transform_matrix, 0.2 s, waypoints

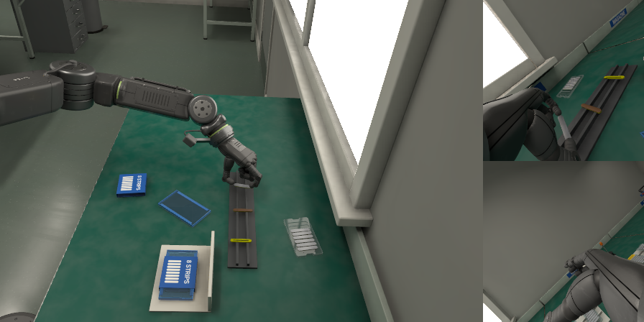R 486 -30 322, -15 98 -10, 98 16 8, 81, tips 13 -10 103, 18 89 104, 3 90 105, -11 90 102, -24 88 86. L 211 725 36, 28 -6 -96, -86 -47 -22, 25, tips 14 -13 91, 13 -65 91, 5 -36 58, -8 -34 51, -17 -34 47. Base. Camera 740 303 630, -63 49 -61, 58 81 5
right matrix: -0.094 0.984 -0.154 0.486 0.087 0.163 0.983 -0.030 0.992 0.078 -0.101 0.322; gripper: 0.081; thumb: 0.013 -0.010 0.103; index: 0.018 0.089 0.104; middle: 0.003 0.090 0.105; ring: -0.011 0.090 0.102; little: -0.024 0.088 0.086
left matrix: 0.436 -0.857 0.276 0.211 -0.882 -0.468 -0.059 0.725 0.179 -0.217 -0.959 0.036; gripper: 0.025; thumb: 0.014 -0.013 0.091; index: 0.013 -0.065 0.091; middle: 0.005 -0.036 0.058; ring: -0.008 -0.034 0.051; little: -0.017 -0.034 0.047
base: 0.000 0.000 0.000

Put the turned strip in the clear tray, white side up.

right matrix: -0.094 0.983 -0.154 0.486 0.086 0.163 0.983 -0.030 0.992 0.079 -0.100 0.322
left matrix: 0.586 -0.766 0.265 0.254 -0.777 -0.624 -0.083 0.739 0.229 -0.158 -0.961 0.040; gripper: 0.021; thumb: 0.014 -0.015 0.090; index: 0.013 -0.063 0.091; little: -0.018 -0.033 0.047
